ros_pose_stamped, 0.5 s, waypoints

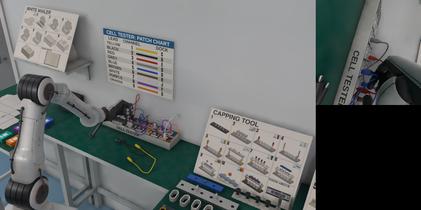R 727 -156 74, 37 -81 -46, 91 41 1, 6, tips 24 47 155, 25 87 157, 9 62 106, -14 58 92, -31 55 85. Base. Camera -620 -691 983, 83 26 -49, 29 -96 -1
pose: {position: {x: 0.7266, y: -0.1563, z: 0.0743}, orientation: {x: 0.464, y: 0.717, z: -0.280, w: 0.439}}
gripper: {position: 0.0057}
thumb: {thumb_x: 0.0241, thumb_y: 0.0472, thumb_z: 0.1550}
index: {index_x: 0.0253, index_y: 0.0865, index_z: 0.1569}
middle: {middle_x: 0.0090, middle_y: 0.0619, middle_z: 0.1060}
ring: {ring_x: -0.0140, ring_y: 0.0577, ring_z: 0.0924}
little: {little_x: -0.0306, little_y: 0.0554, little_z: 0.0849}
base: {forward: 0.0000, left: 0.0000, turn_left: 0.000}

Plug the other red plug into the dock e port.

pose: {position: {x: 0.7258, y: -0.1542, z: 0.0808}, orientation: {x: 0.459, y: 0.720, z: -0.281, w: 0.438}}
gripper: {position: 0.0033}
thumb: {thumb_x: 0.0240, thumb_y: 0.0499, thumb_z: 0.1551}
index: {index_x: 0.0253, index_y: 0.0836, index_z: 0.1569}
middle: {middle_x: 0.0090, middle_y: 0.0620, middle_z: 0.1058}
ring: {ring_x: -0.0140, ring_y: 0.0572, ring_z: 0.0929}
little: {little_x: -0.0298, little_y: 0.0554, little_z: 0.0841}
base: {forward: 0.0001, left: -0.0001, turn_left: 0.000}
